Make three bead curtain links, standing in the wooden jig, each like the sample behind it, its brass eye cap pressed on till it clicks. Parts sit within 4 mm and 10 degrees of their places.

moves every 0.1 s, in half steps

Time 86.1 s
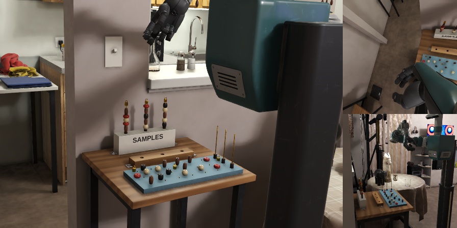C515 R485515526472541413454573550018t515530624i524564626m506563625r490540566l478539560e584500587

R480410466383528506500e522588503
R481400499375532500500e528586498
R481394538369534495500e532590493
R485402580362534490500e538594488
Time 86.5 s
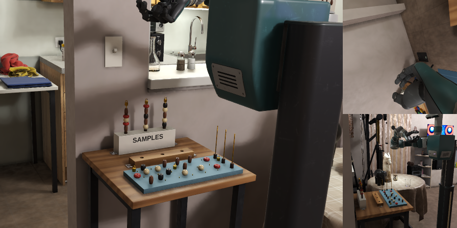C515 R480491526450461423458589482018t515530624i524564626m506563625r490540566l478539560e590518587

R489420620357534487500
R495450656353532482500
R502490680350530480500
R512534697347528480500
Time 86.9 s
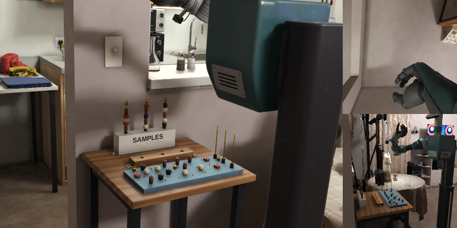C515 R478479562431428506455537419018t515530624i524564626m506563625r490540566l478539560e599535583

R524582698347528480500
R537626686349528481500
R550662661351528482500e553564449
R562690627353528482500e553558447
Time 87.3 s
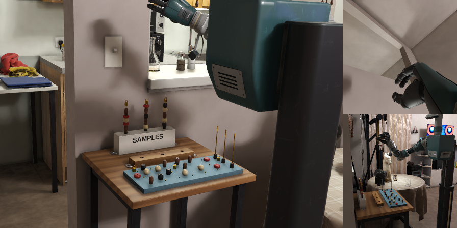C515 R486506604433490573438454436018t515530624i524564626m506563625r490540566l478539560e610550573

R574704592361528482500e553550447
R589692561378532485500e554542445
R602662543402534487500e554532445
R608632530420534488500e551524448
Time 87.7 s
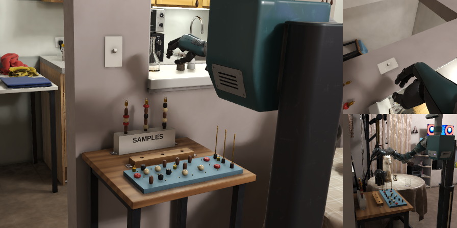C515 R505549620452562561425435507018t515530624i524564626m506563625r490540566l478539560e621559562

R609614519432532489500e549516451
R606600506439530489500e547510455
R601588496446526489500e543504457
R595576487451524490500e541500460
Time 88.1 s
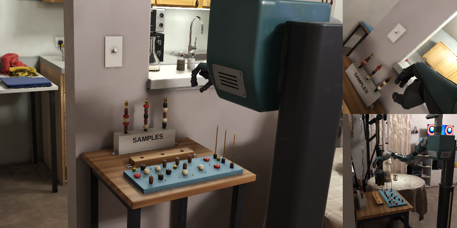C515 R529573621468588534427454550018t515530624i524564626m506563625r490540566l478539560e631561552

R586562482455522490500e536498467
R577552478463518491500e531496470
R567542479467516491500e527494475
R555532478471514492500e522492479
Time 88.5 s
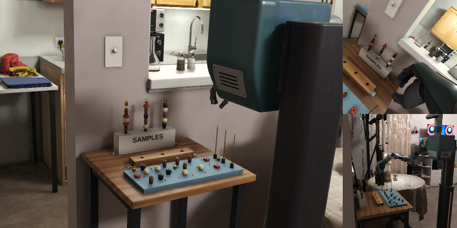C515 R547585616477597510433476571018t515530624i524564626m506563625r490540566l478539560e638561545

R544524480477510494500e519492484
R534518483482508494500e516494487
R525512486488506496500e511496491
R514506490492504497500
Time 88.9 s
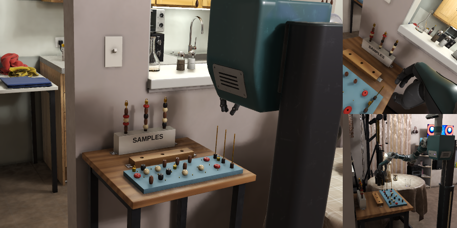C515 R555590612480598498437489577018t515530624i524564626m506563625r490540566l478539560e641560542

R505502493
hold
hold
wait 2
R499496494
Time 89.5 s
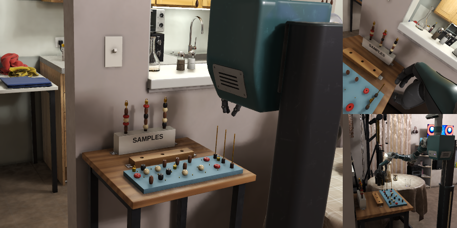C515 R556590612481598496438491578018t515530624i524564626m506563625r490540566l478539560e642559542

hold
R498498496
hold
hold
R497508500498494503500
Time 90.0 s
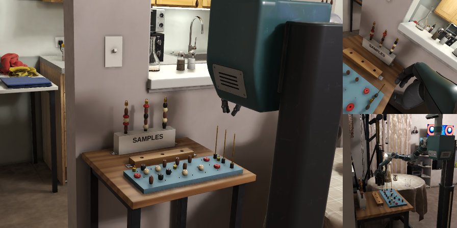C515 R556590612481598496437491577018t515530624i524564626m506563625r490540566l478539560e642559542

R495520504498488506500
R493534510497480508500
R491542513496474509500
R490548517493472510500
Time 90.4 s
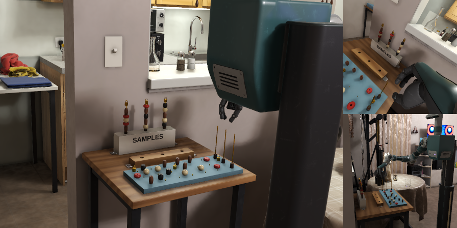C515 R554598614476596489426489567018t515530624i524564626m506563625r490540566l478539560e640560543

R490552517493472510500
R488558516493472510500
R486566512493472510500
R484570506495478507500
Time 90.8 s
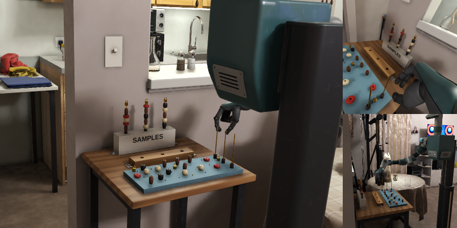C515 R551611617472593478415487551018t515530624i524564626m506563625r490540566l478539560e630565548

R484568501498486503500
R488558496499494502500
R492542494
R497522493
